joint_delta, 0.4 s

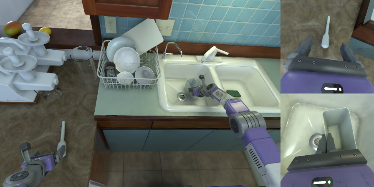R joints -5 89 -35 39 56 23 119, 750 -142 891, 60 16 -78, 36 -93 9, 7. L joints -75 -37 -134 96 13 19 100, 297 651 1023, 62 13 -78, 21 -98 0, 94. Torso joints 351. Camera 140 316 1721, 56 -8 -82, -3 -100 8

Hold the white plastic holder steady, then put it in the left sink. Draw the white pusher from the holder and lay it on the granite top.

R500503498496499501504521
